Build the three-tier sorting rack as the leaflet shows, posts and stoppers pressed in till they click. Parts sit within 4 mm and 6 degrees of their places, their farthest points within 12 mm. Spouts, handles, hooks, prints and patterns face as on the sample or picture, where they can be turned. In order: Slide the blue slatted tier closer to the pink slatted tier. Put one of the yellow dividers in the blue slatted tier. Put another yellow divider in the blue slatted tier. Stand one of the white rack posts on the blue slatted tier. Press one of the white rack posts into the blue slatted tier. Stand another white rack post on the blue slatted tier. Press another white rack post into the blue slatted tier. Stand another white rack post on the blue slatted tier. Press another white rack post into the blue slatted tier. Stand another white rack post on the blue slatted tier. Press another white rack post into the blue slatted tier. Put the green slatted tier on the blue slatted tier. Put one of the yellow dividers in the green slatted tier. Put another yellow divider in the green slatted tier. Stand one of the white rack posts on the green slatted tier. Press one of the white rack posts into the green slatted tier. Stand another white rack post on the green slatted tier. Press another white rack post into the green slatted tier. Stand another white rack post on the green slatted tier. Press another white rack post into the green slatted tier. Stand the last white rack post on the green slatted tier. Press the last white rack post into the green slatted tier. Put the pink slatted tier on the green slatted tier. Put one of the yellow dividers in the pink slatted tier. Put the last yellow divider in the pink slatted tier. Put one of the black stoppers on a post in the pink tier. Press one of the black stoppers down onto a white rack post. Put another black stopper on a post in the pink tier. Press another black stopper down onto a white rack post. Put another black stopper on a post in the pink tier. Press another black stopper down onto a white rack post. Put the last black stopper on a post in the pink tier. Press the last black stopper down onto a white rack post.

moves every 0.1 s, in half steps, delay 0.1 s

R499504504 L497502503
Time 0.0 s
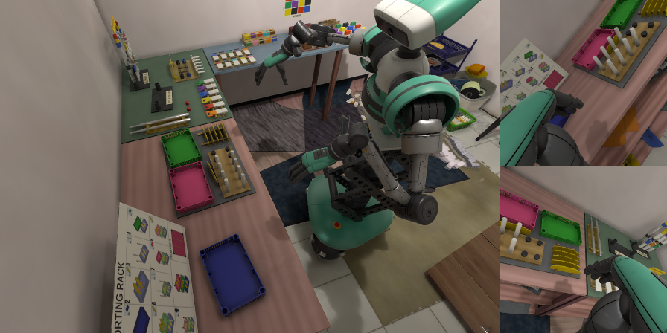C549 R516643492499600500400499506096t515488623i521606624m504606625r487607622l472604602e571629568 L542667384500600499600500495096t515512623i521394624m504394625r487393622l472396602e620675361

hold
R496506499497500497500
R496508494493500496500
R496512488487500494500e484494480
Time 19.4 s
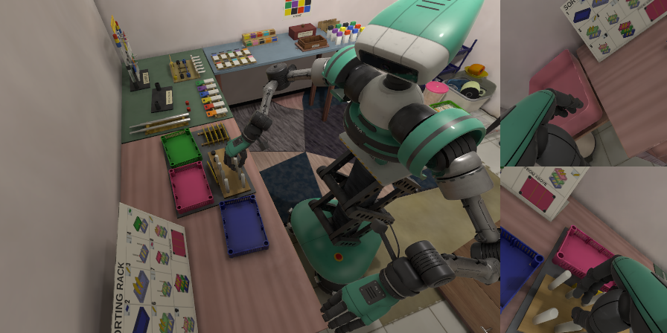C549 R476690420499600500403499474010t515534624i524559625m507559625r490541565l479539559e524646507 L549666288500600500594500534096t515512623i521394624m504394625r487393622l472396602e645658308

R439500593
R438500595499498502500
R437500593499496502500
R437504593
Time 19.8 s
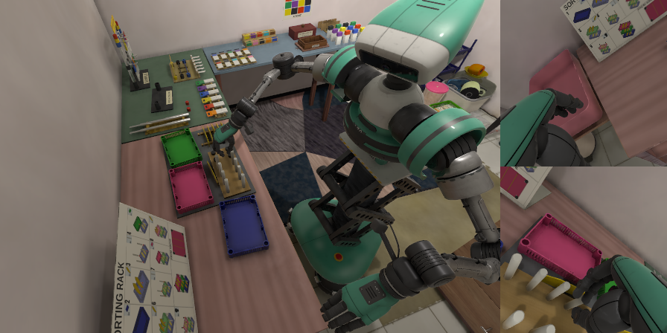C549 R463690439498600499404498472010t515534624i524559625m507559625r490540566l479539559e531639519 L549666288500600500594500534096t515512623i521394624m504394625r487393622l472396602e645658308

R437506593499496502500
R439512593
R440520592501496503500
R440524592
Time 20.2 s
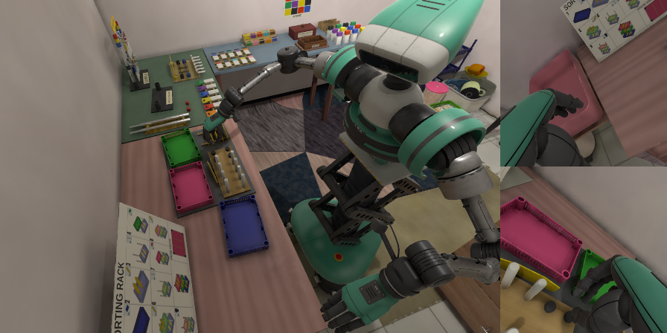C549 R450692458497600499405497469010t515534624i524559625m507559625r490540566l479539559e536636525 L549666288500600500594500534096t515512623i521394624m504394625r487393622l472396602e645658308

R440524592499496502500
R440524592e495498496
R442524590499496502500
R444520585
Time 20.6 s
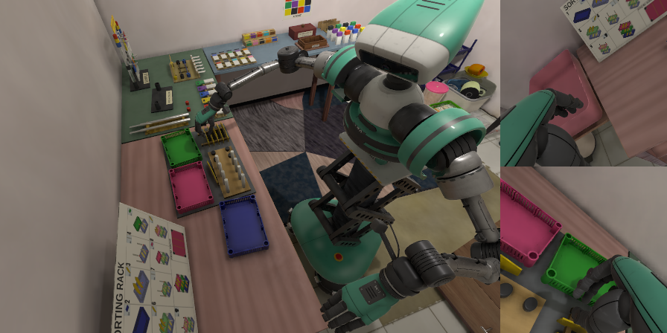C549 R436698479497600498406496467010t515534624i524559625m507559625r490540566l479539559e535636525 L549666288500600500594500534096t515512623i521394624m504394625r487393622l472396602e645658308

R452520574501498503500
R465516554501498503500
R478510533
R490504516
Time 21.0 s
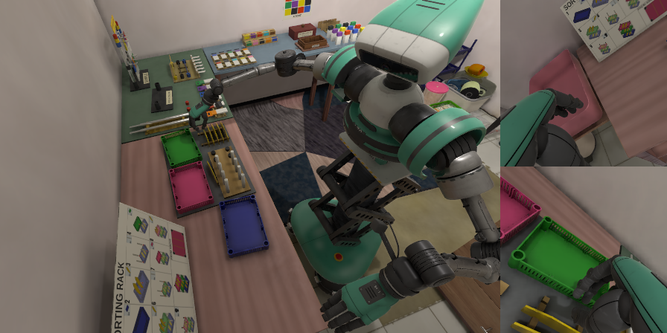C549 R429701491496600498406495465010t515534624i524559625m507559625r490540566l479539559e533638523 L549666288500600500594500534096t515512623i521394624m504394625r487393622l472396602e645658308

hold
hold
hold
R502504501501500496500
R506508502504500489500
